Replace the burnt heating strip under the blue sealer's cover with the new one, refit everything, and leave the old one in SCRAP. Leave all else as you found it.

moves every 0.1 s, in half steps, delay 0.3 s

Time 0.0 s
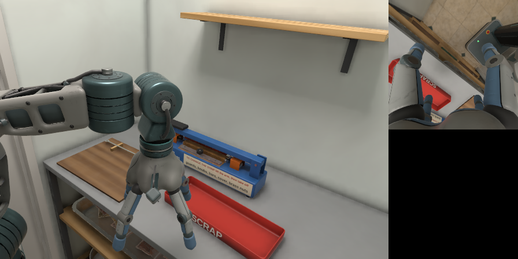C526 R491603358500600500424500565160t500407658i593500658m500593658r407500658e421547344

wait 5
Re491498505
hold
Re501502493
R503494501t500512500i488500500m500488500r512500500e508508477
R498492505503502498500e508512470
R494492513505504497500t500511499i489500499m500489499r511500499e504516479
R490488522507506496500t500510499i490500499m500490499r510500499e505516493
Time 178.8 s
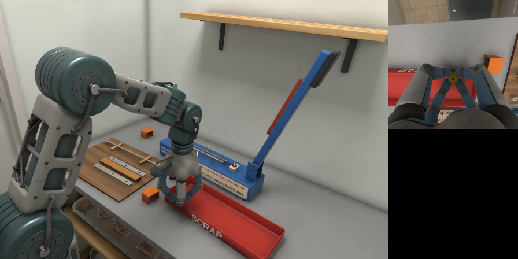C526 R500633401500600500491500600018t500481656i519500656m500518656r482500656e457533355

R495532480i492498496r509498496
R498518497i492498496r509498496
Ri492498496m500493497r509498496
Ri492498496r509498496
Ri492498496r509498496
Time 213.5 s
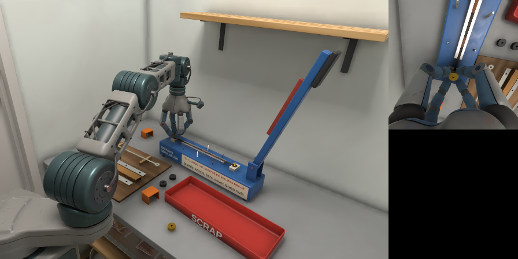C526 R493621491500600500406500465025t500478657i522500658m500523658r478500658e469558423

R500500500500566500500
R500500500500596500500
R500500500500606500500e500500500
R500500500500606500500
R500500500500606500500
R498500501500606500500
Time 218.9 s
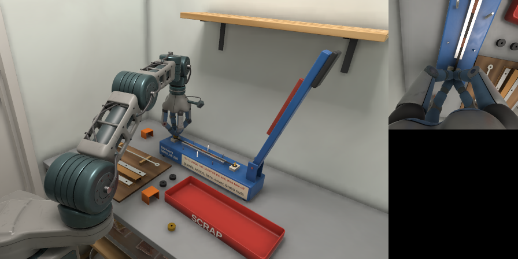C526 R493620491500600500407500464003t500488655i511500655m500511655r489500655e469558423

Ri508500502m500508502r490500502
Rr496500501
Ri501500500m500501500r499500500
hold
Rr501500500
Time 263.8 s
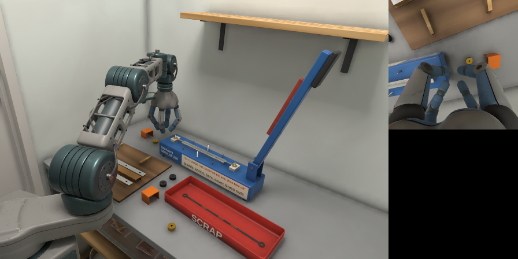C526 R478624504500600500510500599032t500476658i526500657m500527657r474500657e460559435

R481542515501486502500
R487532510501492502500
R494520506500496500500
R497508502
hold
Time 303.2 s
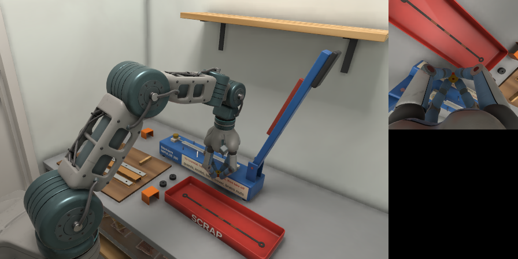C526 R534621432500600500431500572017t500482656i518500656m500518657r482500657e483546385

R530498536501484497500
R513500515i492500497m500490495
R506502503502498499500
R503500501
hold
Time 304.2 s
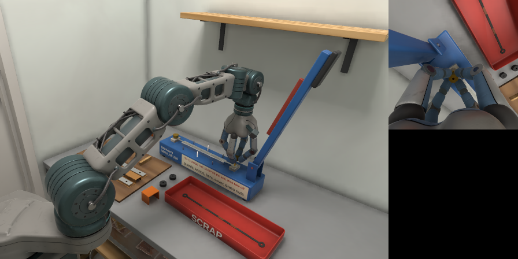C526 R547618446500600500416500554017t500482656i518500657m500518657r482500657e492555399

R500512500
R500510500
R500510500
R500510500
R500506500
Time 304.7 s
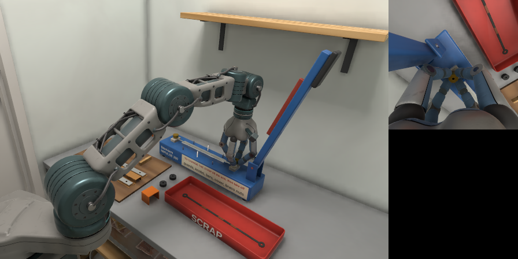C526 R547621446500600500416500554017t500482656i518500657m500518657r482500657e492555398

hold
hold
R500500500499544498500e497504502
R500500500499588498500
R500500500500604500500
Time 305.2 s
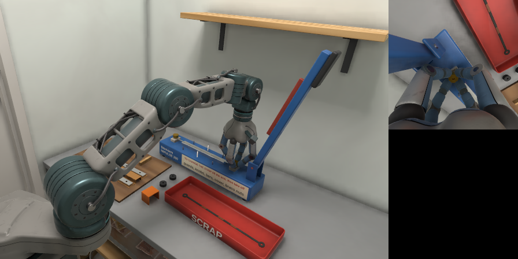C526 R547623446500600500416500554017t500482656i518500657m500518657r482500657e492556398

R500500500501604502500
R499502498501606502500i490499495r508499496
R499500498500606500500
R500500500500606500500
R500500500500604500500e499500498
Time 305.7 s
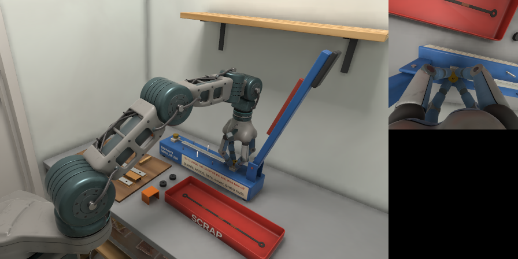C526 R547623446500600500490500599017t500482657i519500657m500518656r483500657e491555400

R499500498500606500500i491499496m500491496r509499496
R501502497503606501500
R500500500503606501500
R500500500501606502500
R500502500501606502500t500506497i492499496r509499495
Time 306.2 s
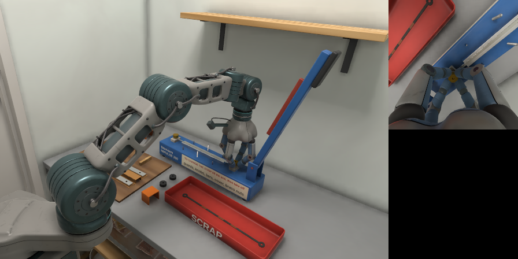C526 R547623446501600500577500564017t500482657i518500657m500517656r482500657e490553400

R500500500502604499500i492499496r509499495
R500500500502604499500i492499496r509499496e499496498
R500500500500606500500i491499496r509499496
R500500500500606500500i492498496r510498496
R500502500503606501500i492498496r510498495
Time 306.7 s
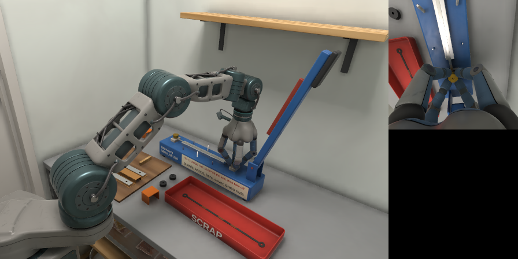C526 R547623446501600500596499472017t500482657i518500657m500517656r482500657e490551401

R500500500503606501500i492498496r510498495
R500500500500606500500i492498496r510498495
R500502500500606500500i492498496r510498495
R500500500502600499500i492498496r510498495e500498500
R500500500502562499500i492498496r510498495
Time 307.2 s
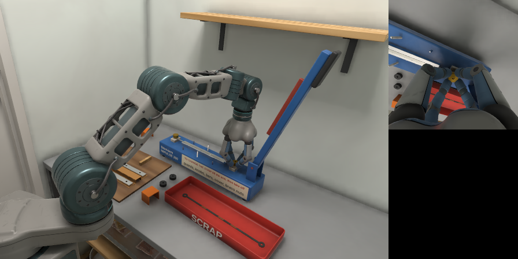C526 R547623446500600499530499405017t500482656i518500656m500518657r482500657e489549404

R500500500500522500500i492498496r510498495
R500500500501504502500i492498496r510498495
Ri492498496r509498495
Ri492498496r509498495
Rt500504498i494499497m500493496r507499496
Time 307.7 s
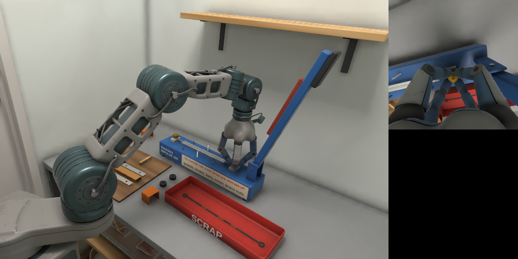C526 R546623446500600500483500401017t500482656i518500656m500518657r482500657e489549403

Rt500501499i498500499m500498499r503500499
Rt500499500i501500500m500501500r499500500
Rt500497500i503500500m500503500r497500500
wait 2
Rm500502500r498500500
Rt500499501i502500501m500502501r498500501
Rm500502501
R500494500t500499501
R500486500500494500500t500499500m500501500r499500500
R500488500500462500500t500499500
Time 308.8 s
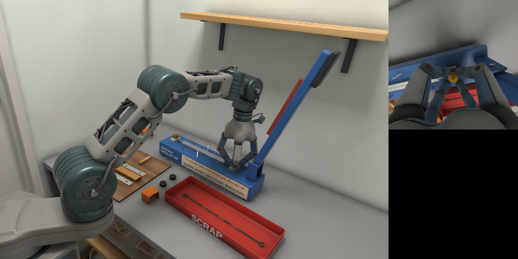C526 R546623446500600500483500401025t500478657i522500657m500522657r478500657e489549403

R500496500500428500500i501500500
R500500500500406500500
R500500500500396500500
R498500501500390500500
R500500500500390500500
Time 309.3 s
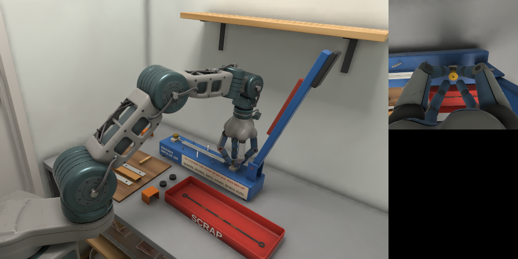C526 R547621446500600500519500402027t500477657i523500657m500523657r477500657e489549403

R500500500500390500500
R502500499500390500500e506510490
R500500500500390500500
R500500500500392500500
R498500501500392500500
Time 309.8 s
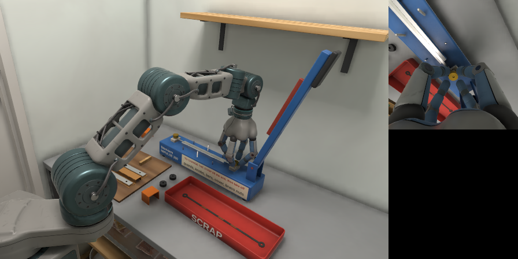C526 R546621446500600500594500465027t500477657i523500657m500523657r476500657e490551401

R498500501500390500500
R502500499500390500500
R502500499500390500500e506514494
R498500501500390500500
R500500500500392500500
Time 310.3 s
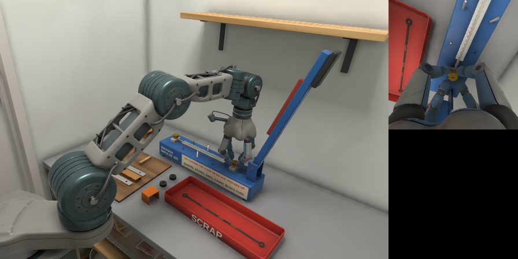C526 R546621446500600500579500561027t500477657i523500657m500523657r476500657e490552400

R500500500500392500500
R500500500498392501500
R500500500500404500500
R500500500500424500500
R500500500500456500500
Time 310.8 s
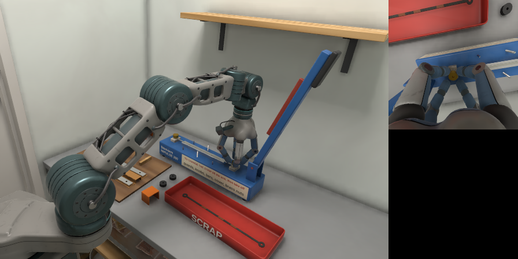C526 R546621446500600500489500599027t500477657i523500657m500523657r477500657e491555399

R500500500500484500500
R500500500
hold
Rt500505500i495500500m500494500r505500500
Rt500504499i497500499m500497499r503500499
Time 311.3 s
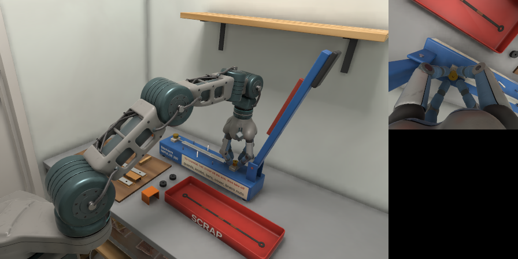C526 R547621446500600500445500584027t500477657i523500657m500523657r477500657e492555399

Rt500507497i488500495m500488495r512500495
Rt500513493i479500489m500479489r522500489
Rt500502502i499500502m500498502r501500502
Ri509500504m500509504r493500504
Rt500495502i503500501m500502501r497500501
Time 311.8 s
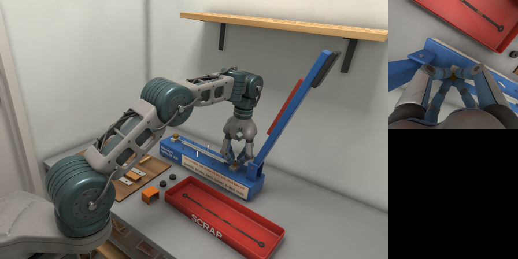C526 R546621446500600500446500584007t500486654i512500653m500512653r488500653e492555399

Rt500506497i486500493m500486493r514500493
Rt500513492i473500485m500473485r526500485
Rt500514492i475500485m500475485r524500485
hold
hold
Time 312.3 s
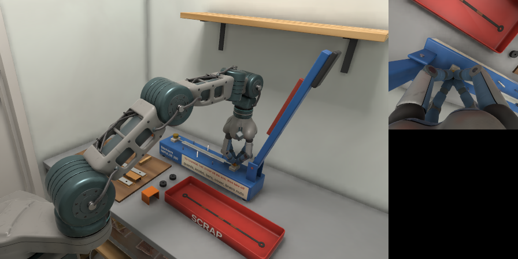C526 R547621446500600500446500584004t500488655i512500654m500511655r489500654e491555399

R500504500499508498500
R500504500499544498500
R500504500500582500500
R500504500500600500500
R500504500498604501500e499502503
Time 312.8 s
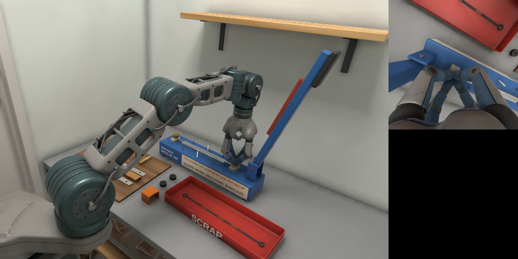C526 R546620446501600500457500590004t500488655i512500654m500511655r489500655e491555399

R500504500498606501500
R500504500500606500500
R500504500500606500500
R500504500500606500500
R500504500498606501500
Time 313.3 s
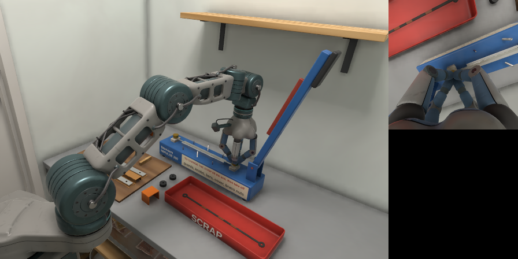C526 R547620446500600500548499588004t500488655i512500654m500511655r489500655e491553399

R500504500498606501500
R500504500500606500500
R500504500500606500500e498498501
R500504500501606502500
R500504500501606502500
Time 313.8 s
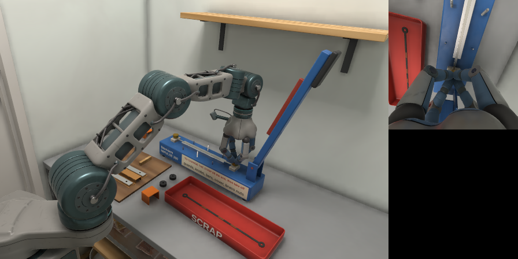C526 R547621446501600500600499510004t500488654i512500654m500511655r489500655e490551401

R500504500500606500500
R500504500500606500500
R500504500500606500500e500498504
R501502502500606500500
R501502502501606502500
